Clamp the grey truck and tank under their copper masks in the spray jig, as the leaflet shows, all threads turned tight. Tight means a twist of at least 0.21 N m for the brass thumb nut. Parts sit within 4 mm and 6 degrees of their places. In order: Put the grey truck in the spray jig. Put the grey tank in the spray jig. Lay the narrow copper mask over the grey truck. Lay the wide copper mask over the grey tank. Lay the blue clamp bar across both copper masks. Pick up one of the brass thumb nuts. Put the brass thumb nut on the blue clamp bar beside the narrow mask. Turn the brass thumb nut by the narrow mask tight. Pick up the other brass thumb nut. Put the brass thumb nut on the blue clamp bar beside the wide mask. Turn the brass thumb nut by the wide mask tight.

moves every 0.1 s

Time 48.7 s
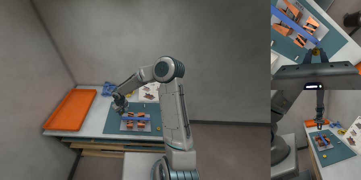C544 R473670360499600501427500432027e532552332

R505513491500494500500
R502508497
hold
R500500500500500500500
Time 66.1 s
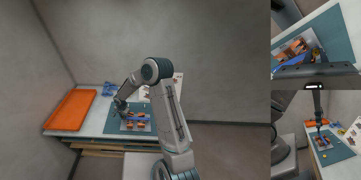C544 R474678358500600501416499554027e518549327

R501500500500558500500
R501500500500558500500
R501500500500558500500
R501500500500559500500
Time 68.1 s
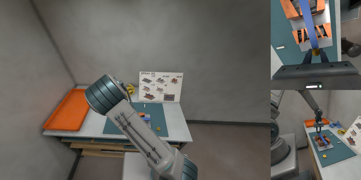C544 R474678357499600501473500404027e478553299

R501500500500558500500
R501500500500557500500
R501500500500549500500
R501500500500537500500
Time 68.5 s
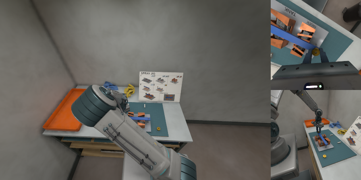C544 R474678357499600501411499455027e471558294

R501500500500521500500
hold
hold
hold
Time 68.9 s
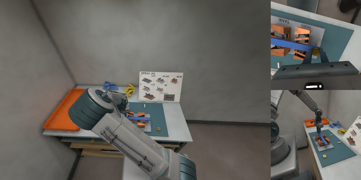C544 R474678357499600501404499472027e469559293

R501500500500500500510
R501500500500500500508
hold
hold
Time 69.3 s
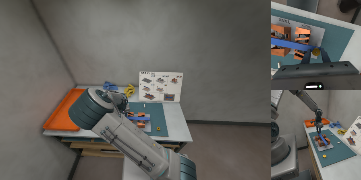C544 R474678357499600501404499472035e469559293

R500500500500492500500
R500500500500478500500e503497503
R500500500500463500500
R500500500500451500500
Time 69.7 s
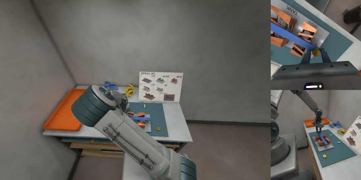C544 R474679357499600501417500444035e471558295

R500500500500445500500
R500499500500443500500
R500499500500443500500
R500500500500443500500
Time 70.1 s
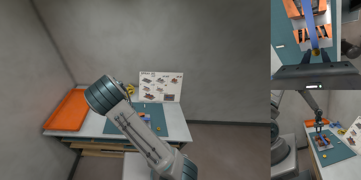C544 R474678357500600501498501400035e479553300

R500500500500443500500
R500500500500443500500
R500500500500443500500
R500500500499443500500
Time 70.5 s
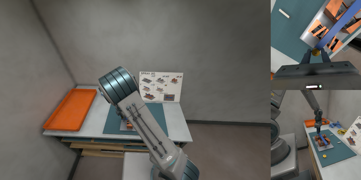C544 R474679357500600501575501434035e487549306

R500499500499443500500
R500499500500443500500
R501500500500442500500
R501500499500443500500e515498510
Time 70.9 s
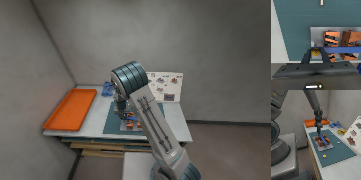C544 R474678358500600501599500515035e495547312

R500500500500443500500
R500500500500443500500
R500500500500443500500
R500500500500443500500
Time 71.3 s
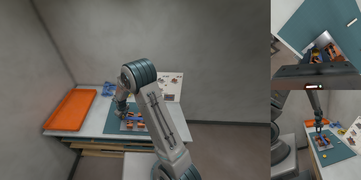C544 R474678357500600501553499585035e502547316

R500500500500443500500
R500500500500443500500
R500500500500443500500
R500500500500443500500
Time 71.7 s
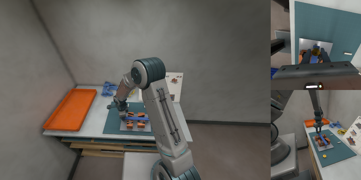C544 R474678358499600501469499595035e510548322

R501500500500443500500
R501500500500443500500
R500500500500443500500e516505510
R500500500500443500500
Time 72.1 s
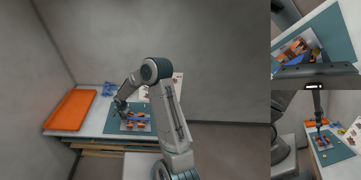C544 R474678358499600501408499538035e518549327

R500500499500443500500
R501500500500443500500
R500499500500446500500
R500500500500450500500
